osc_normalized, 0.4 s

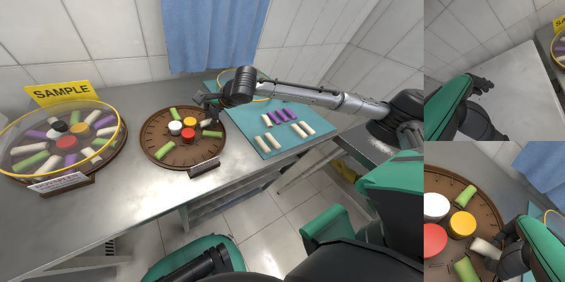R 514 -230 31, 0 0 -100, 100 1 0, 10, tips 15 29 124, 15 63 125, 6 45 64, -10 42 56, -22 41 51. L 337 480 299, 0 0 -100, -94 -33 0, 96, tips 15 12 123, 21 -106 124, 4 -106 125, -13 -107 122, -28 -104 102. Base. Head -26 38. Camera 181 -38 387, 53 -34 -78, -43 -90 11

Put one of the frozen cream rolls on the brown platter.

[0.000, -0.002, -0.061, 0.000, 0.000, 0.000, 1.00, -0.008, -0.075, 0.020, -0.012, 0.068, 0.019, 0.000, 0.003, 0.001, 0.002, 0.002, 0.001, -0.001, 0.000, 0.001, 0.000, 0.000, 0.000, 0.000, 0.000, 0.000, -1.00, 0.000, 0.000, 0.000, 0.000, 0.000, 0.000, 0.000, 0.000, 0.000, 0.000, 0.000, 0.000, 0.000, 0.000, 0.000, 0.000, 0.000, 0.000, 0.000, 0.000]
